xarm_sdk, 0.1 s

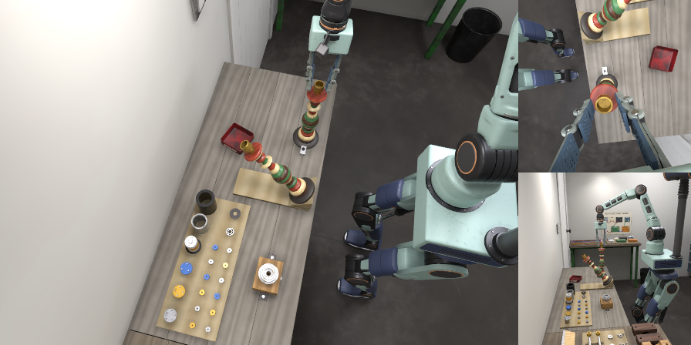R 420 -199 293, -2 13 -99, 99 12 0, 40. Base. Camera 443 466 1077, 9 -42 -91, -97 -23 1
arm.set_servo_cartesian([419.7, -198.9, 293.4, -179.9, -7.3, 97.0])
arm.set_gripper_position(246)
base.move(0.0, 0.0, 0.0)

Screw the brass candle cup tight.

arm.set_servo_cartesian([419.4, -197.1, 294.5, -180.0, -1.3, 97.0])
base.move(0.0, -0.1, 0.0)
